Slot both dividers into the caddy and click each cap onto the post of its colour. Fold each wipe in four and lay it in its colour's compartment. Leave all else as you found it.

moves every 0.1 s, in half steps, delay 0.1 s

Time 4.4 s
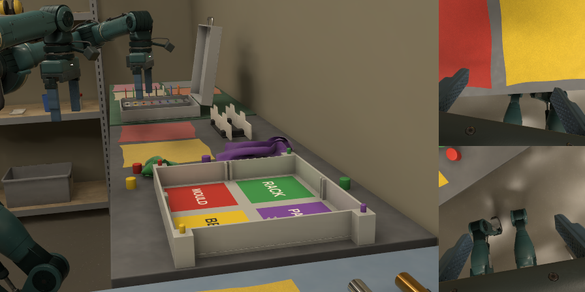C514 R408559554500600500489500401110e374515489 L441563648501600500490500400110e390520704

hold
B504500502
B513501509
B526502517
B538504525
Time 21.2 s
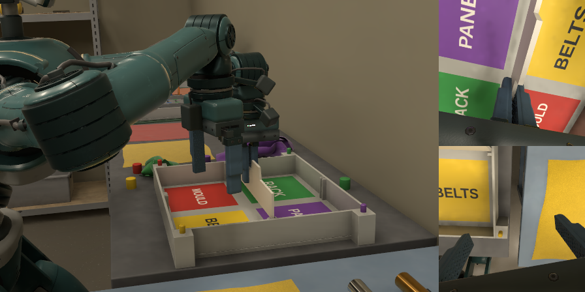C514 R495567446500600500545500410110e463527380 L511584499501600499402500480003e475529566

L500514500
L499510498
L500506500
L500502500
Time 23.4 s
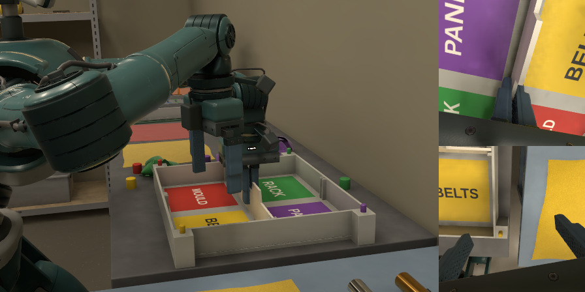C514 R495567446500600500545500410110e464527380 L511595499500600500402500480003e475534566

hold
hold
L500504500501500502527
L499500498
hold
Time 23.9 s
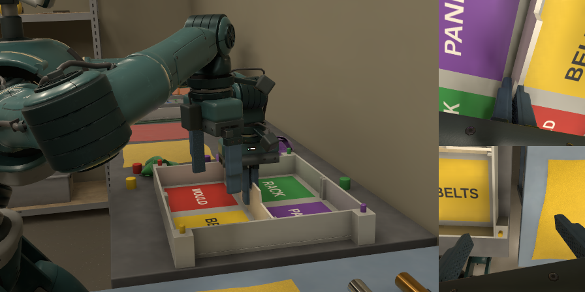C514 R495567446500600500545500410110e464527380 L511595499500600500402500480009e475534565

hold
hold
hold
hold
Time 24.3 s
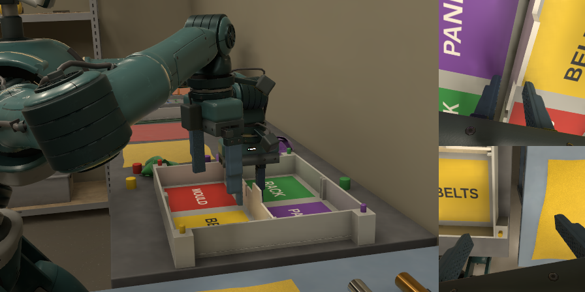C514 R495567446500600500545500410110e464527380 L511595499500600500402500480030e475534565

L500480500
L500458500
L500436500
L501422502
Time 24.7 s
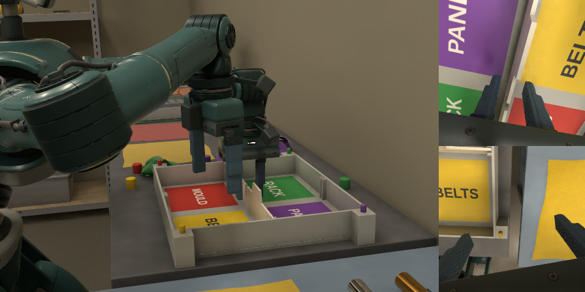C514 R495567446500600500545500410110e464527380 L511589499500600500402500480030e475530565

L502426515e495458510
L504440530
L505464551
R501502502500502500494 L506482569
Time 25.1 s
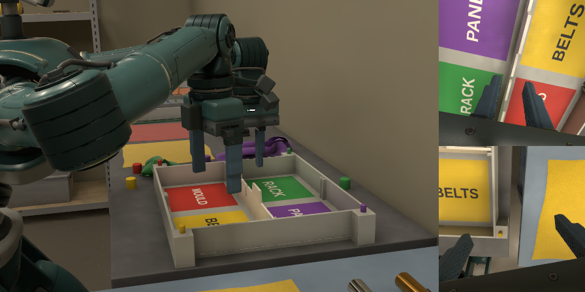C514 R495567446500600500545500410110e463526380 L511574503500600500402500481030e474523570

R504502511500508500500 L510496583
R509504523500514500486 L511500587
R516508537500524500500 L509502588e476502568
R521510546500532500486 L509502588e472498566
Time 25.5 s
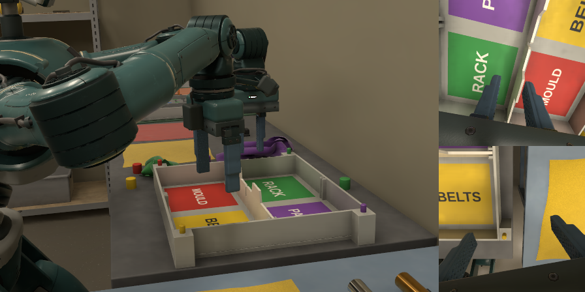C514 R496567450500600500537500407093e468526383 L513573521500600500402500480030e470524585

R521512550500534500500 L509502588498500501500e474498558
R522512552500534500487 L511502587
R522512552500534500500 L509502588
R523510549500534500487 L509502588
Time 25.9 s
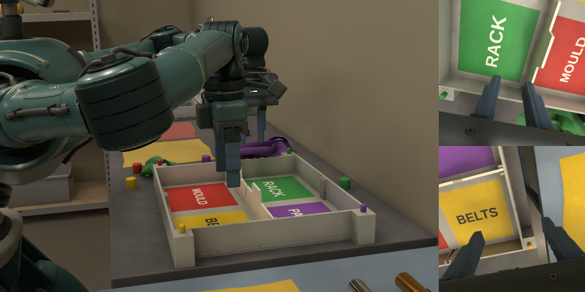C514 R501570461500600500512499401071e477524392 L515574541500600499402500481030e463524598

R524510551502534499500 L509502588
R522512552503534501486 L511502587
R521512550501534502500 L511500587
R520512549500534500492 L510500585e471500534
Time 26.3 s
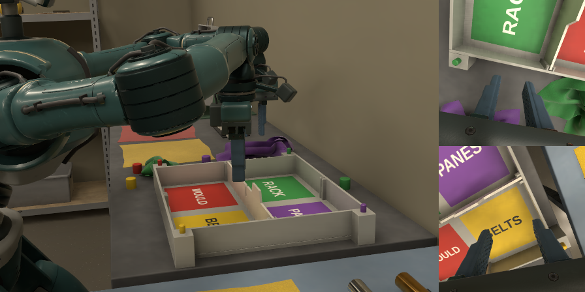C514 R506572472499600500486500401048e485523402 L517574560500600499402500481030e457526607

R518510541502528499500 L507502570e476500526
R513506529502520499500 L505500551e483500518
R507504515500510500500 L504500526e492500507
hold
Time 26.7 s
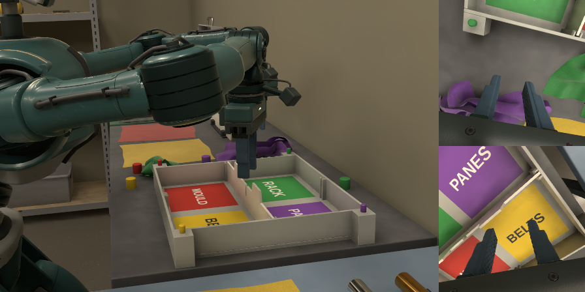C514 R509574479500600500468500405043e488523408 L519574574500600500402500481030e453526611

L500500500
hold
hold
B500502500
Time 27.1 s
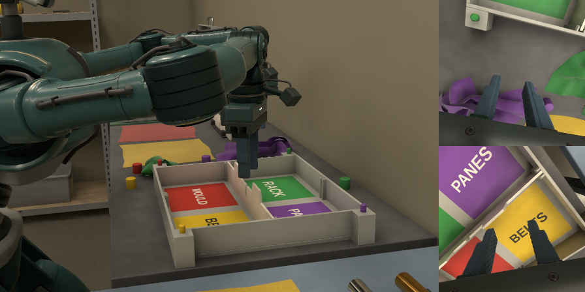C514 R510574480500600500468500405043e488523408 L519574574500600500402500481030e453526611

B500504500
B500507500
B500510500
B500514500
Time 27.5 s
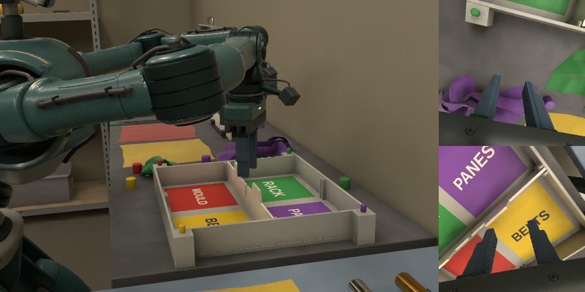C514 R509574482500600500468500405043e488523411 L518574577500600500402500481030e453526613

B500517500
B500519500
B501521500
B501524500
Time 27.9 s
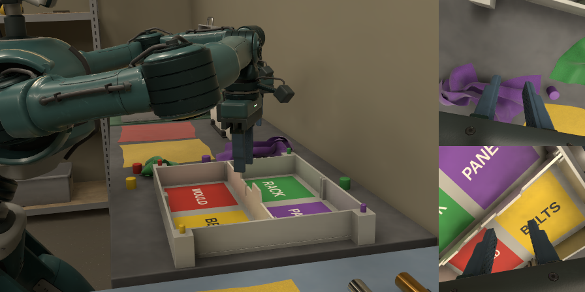C514 R507574490500600500468500405043e486523419 L517574585500600500402500481030e451526621

B500527500
B500529500
B500531500
B500532501
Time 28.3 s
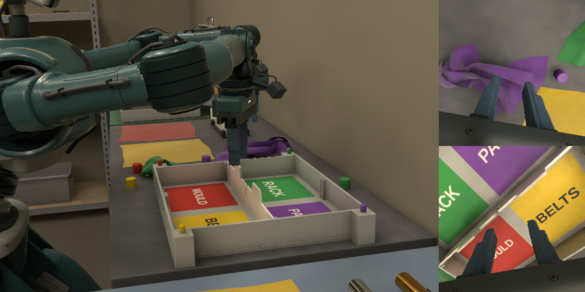C514 R505574503500600500468500405043e484523431 L514574597500600500402500481030e449526634

B500534501
B501535500
B501537500
B500538500
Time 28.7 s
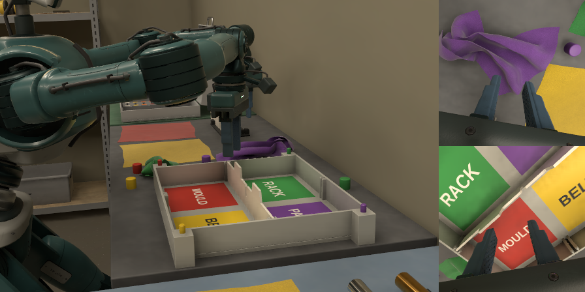C514 R502574518500600500468500405043e481523446 L512574612500600500402500480030e446526649

B500539500
B501539500
B501539500
B500539500
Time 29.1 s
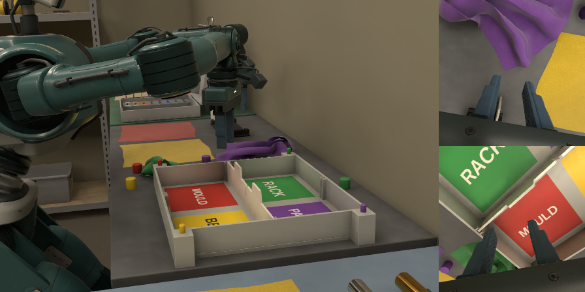C514 R499574535500600500468500405043e478523463 L508574629500600500402500480030e443526666

B500539500
B500539500
B501538500
B501537500
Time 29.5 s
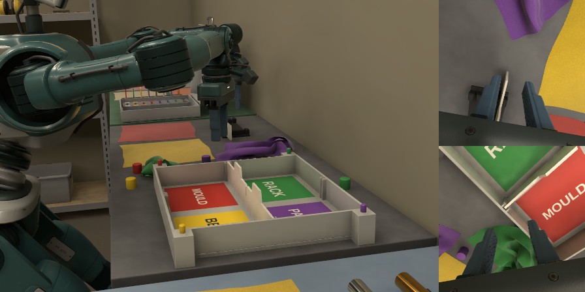C514 R496574551500600500468500405043e475523480 L505574646500600500402500480030e440526682

B500536501
B500535501
B500534500
B501532500
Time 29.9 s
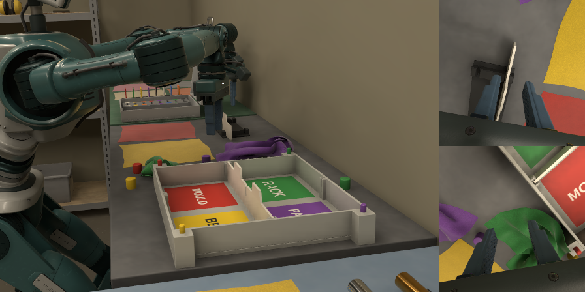C514 R493574567500600500468500405043e472523495 L502574661500600500402500480030e436526697

B500530500
B500527500
B500525500
B501523500
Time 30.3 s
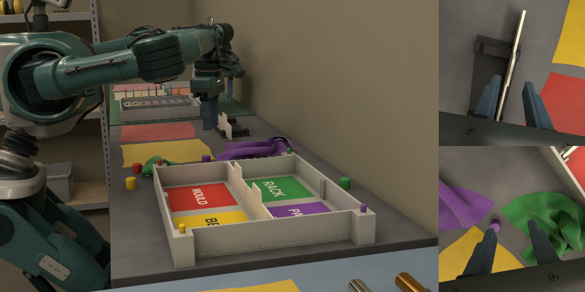C514 R491574579500600500468500405043e470523507 L500574673500600500402500480030e434526709

B501520500
B500517500
B500515500
B500512500
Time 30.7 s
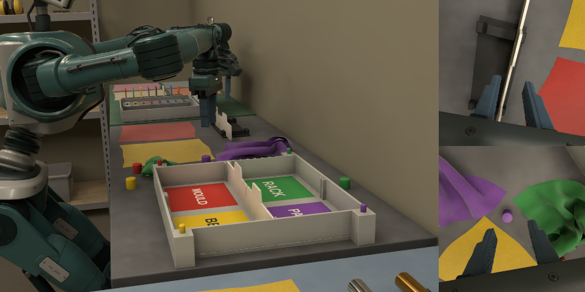C514 R489574586500600500468500405043e468523515 L498574681500600500402500480030e433526717

B500509500
B500506500
hold
hold
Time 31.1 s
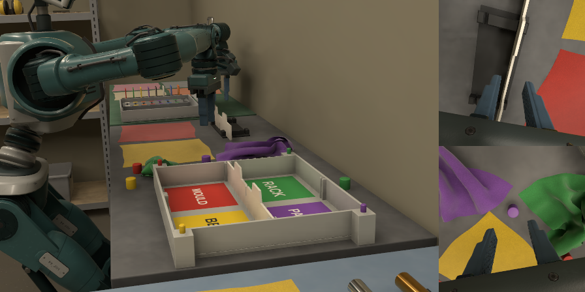C514 R489574589500600500468500405043e468523518 L498574683500600500402500480030e432526720

hold
R498508501 L500510500
R498520501 L502522499
R496532500 L501538497
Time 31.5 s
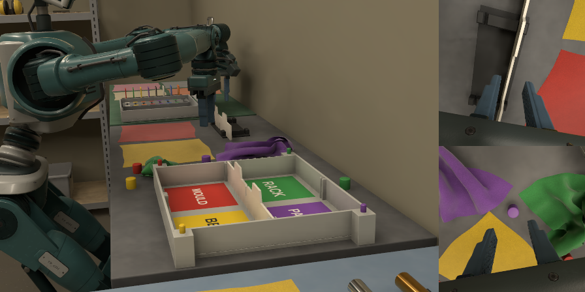C514 R489576589500600500468500405043e468524517 L498576683500600500402500480030e432527720

R496538500 L502546496
R496542500 L501550497
R494544501 L502550499
R494542501 L500550500
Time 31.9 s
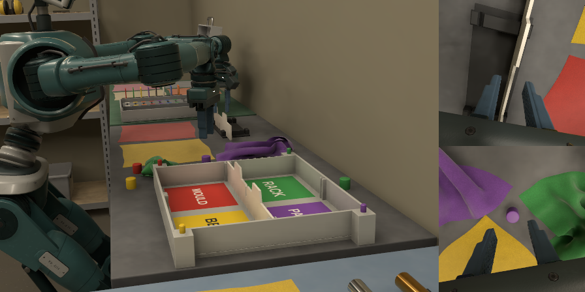C514 R487585589500600500468500405043e469528517 L498587683500600500402500480030e433532720

R497540502 L500548500
R497534502 L500540500
R497524502 L500528500
L500514500
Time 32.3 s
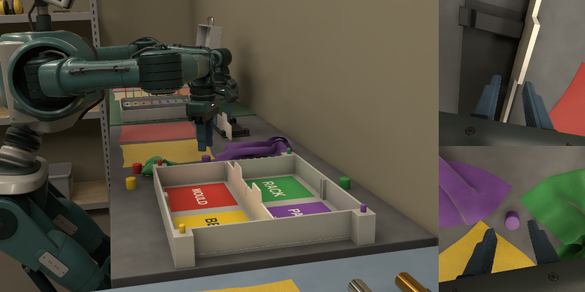C514 R487593590500600500468500405043e469531517 L498596683500600500402500480030e433536720

R500502500
R500500500 L500500500
R500500500500502500500
hold
hold
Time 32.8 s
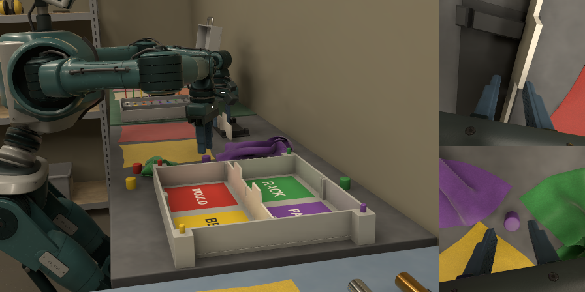C514 R486593590500600500468500405043e469531517 L498596683500600500402500480030e433537720

R500514500
R502530499
R502536499
R502532499
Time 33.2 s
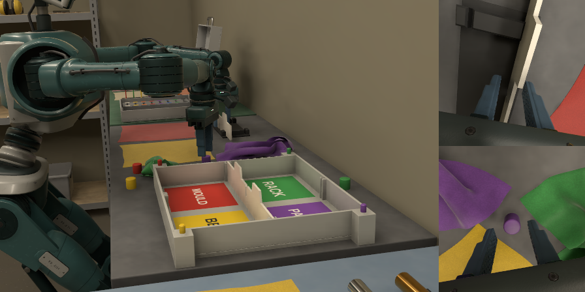C514 R487597590500600500468500405043e469534518 L498596683500600500402500480030e433537720

R500520500
hold
hold
hold
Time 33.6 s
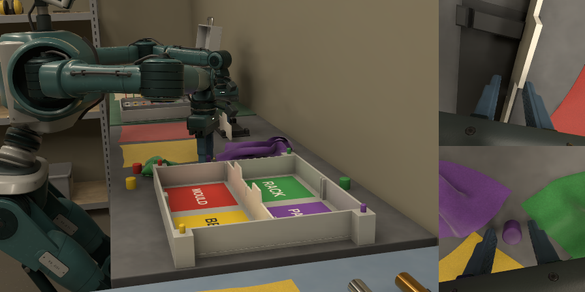C514 R487601589500600500468500405043e469535518 L498596683500600500402500480030e433537720

R500498500500500500460 L500500500500500500470
R500500500500500500460
R500500500500500500460
hold
hold
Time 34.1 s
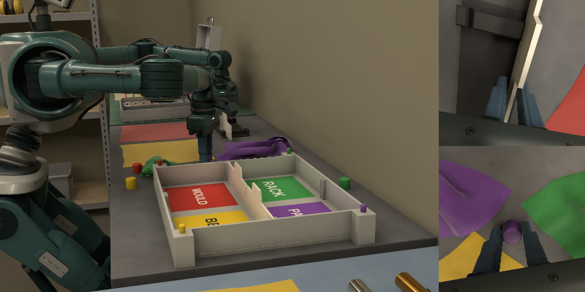C514 R487600589500600500468500405023e469535518 L498596683500600500402500480006e433537720

hold
hold
hold
R500482500e499500498 L500484500e500484500
R500464500e497478495 L500464500
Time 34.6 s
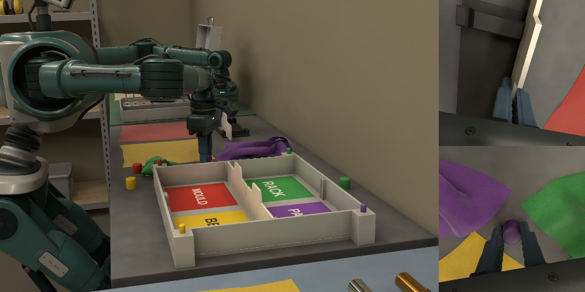C514 R487600589500600500468500405023e469535518 L498596683500600500402500480003e433535720

R499444498e497462499 L500442500
R499428498 L499428498
R502422499 L501424497
R508428498 L500432493
